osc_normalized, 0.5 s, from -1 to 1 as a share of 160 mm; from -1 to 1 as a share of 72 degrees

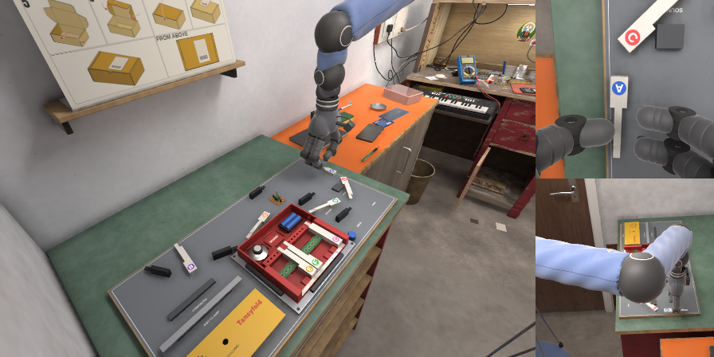R 686 -420 52, -2 1 -100, 49 87 0, 17, tips 0 -21 159, 15 19 160, -15 19 160. Camera 629 293 524, 25 -75 -60, -96 -29 -4

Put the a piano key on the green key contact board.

[0.004, -0.022, -0.011, 0.000, 0.000, 0.000, 0.76, 0.000, 0.000, 0.000, 0.000, 0.000, 0.000, 0.000, 0.000, 0.000]
